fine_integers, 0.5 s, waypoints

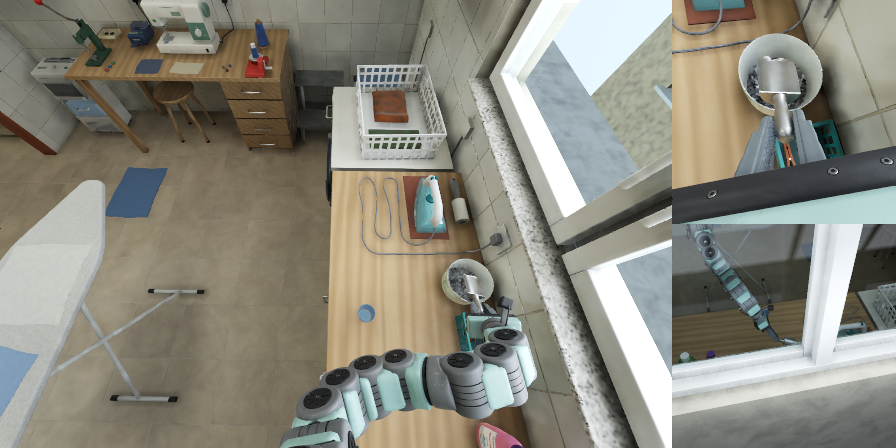R 606 -254 187, 56 2 -83, 45 -85 28, 22. Base. Camera 274 34 973, 39 24 -89, 53 -85 0
60581,-25379,18689,27629,7948,8587,2210,0,0,0

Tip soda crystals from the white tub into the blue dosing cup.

61951,-26449,18962,27663,7134,7667,81,-5,8,0
